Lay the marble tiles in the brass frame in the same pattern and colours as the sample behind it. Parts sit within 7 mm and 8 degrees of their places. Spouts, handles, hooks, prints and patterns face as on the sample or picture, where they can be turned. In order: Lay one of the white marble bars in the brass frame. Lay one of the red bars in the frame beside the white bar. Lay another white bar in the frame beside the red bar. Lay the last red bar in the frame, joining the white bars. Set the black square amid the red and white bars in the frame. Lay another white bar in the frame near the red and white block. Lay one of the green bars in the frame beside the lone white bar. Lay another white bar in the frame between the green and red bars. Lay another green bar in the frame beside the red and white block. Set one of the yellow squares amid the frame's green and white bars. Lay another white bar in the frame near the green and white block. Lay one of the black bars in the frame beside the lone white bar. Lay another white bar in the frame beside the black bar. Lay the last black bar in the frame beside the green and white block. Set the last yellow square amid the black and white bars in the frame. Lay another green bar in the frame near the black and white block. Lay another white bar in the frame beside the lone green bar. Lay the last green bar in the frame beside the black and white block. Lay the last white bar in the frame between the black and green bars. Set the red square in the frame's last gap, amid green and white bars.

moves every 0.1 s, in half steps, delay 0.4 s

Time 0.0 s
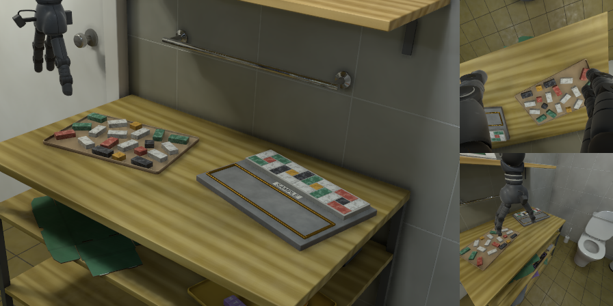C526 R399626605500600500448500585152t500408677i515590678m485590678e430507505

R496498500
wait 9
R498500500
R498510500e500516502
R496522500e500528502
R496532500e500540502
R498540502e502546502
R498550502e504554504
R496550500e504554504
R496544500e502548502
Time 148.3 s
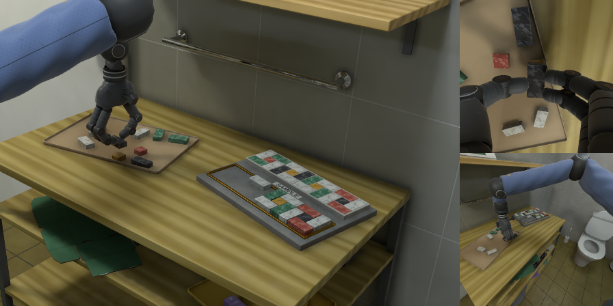C526 R432681633500600500427500432020t500478659i515520660m485520660e451564530

R565498466500536500500e521514466
R565498466500536500500e521518468
R565498466498536498500e520518470
R563498467498536498500e518518472
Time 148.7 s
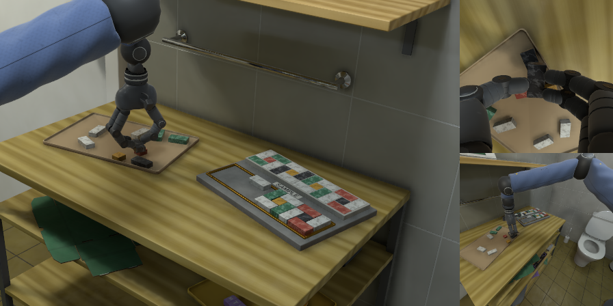C526 R447680626500600500411500454020t500478659i515520660m485520660e455563521

R564496469500536498500e518516472
R565496466500536498500e516516473
R567496466500536500500e516518475
R566498468500536500500e514518477
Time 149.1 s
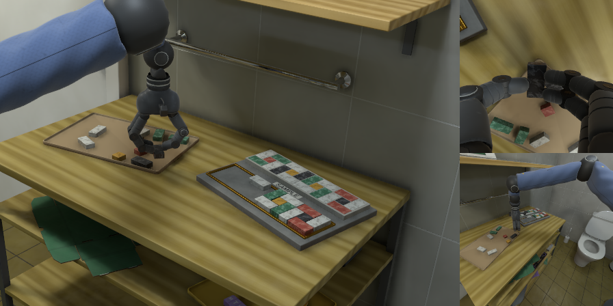C526 R462680619499600500402499480020t500478659i515520660m485520660e459565513

R566496468500538498500
R564496469498538498500
R564494469500536498500
R566496468500536498500
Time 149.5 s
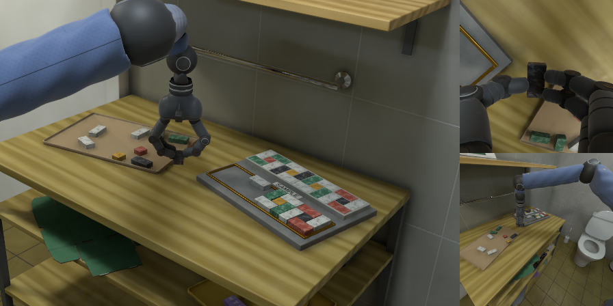C526 R477680612499600500400499508020t500478659i515520660m485520660e463568506

R565498466500536500500e503502492
R565498466500536500500e498490496
R564494469500536498500e502500496
R560494469498536498500e504512498
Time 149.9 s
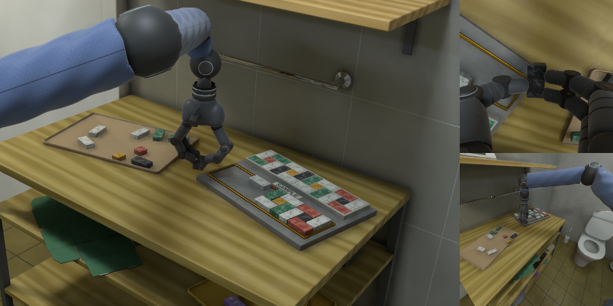C526 R491680605499600500406499535020t500478659i515520660m485520660e466571501

R556498471498536498500
R546502476500532498500
R533504483500528498500
R519506488500520498500
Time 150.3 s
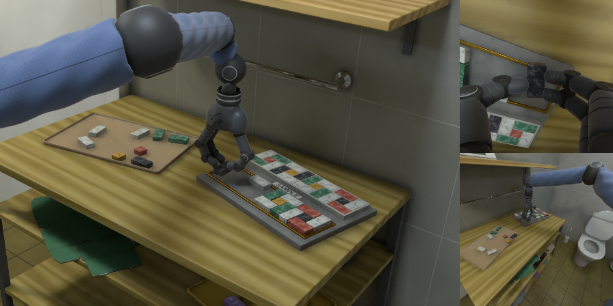C526 R506680598499600500420499559020t500478659i515520660m485520660e466570498

R509508493500512498500
hold
R498498500
R498496500500500500500
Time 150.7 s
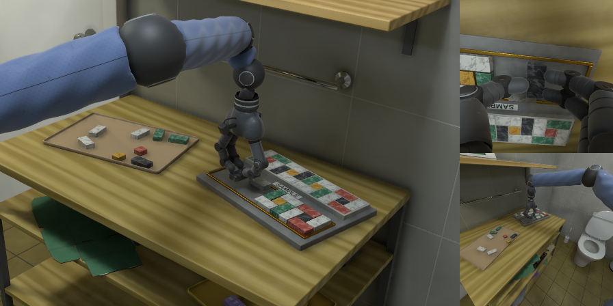C526 R516681593499600500435500576020t500478659i515520660m485520660e467573497

hold
R498498500
R496504500
R498512500
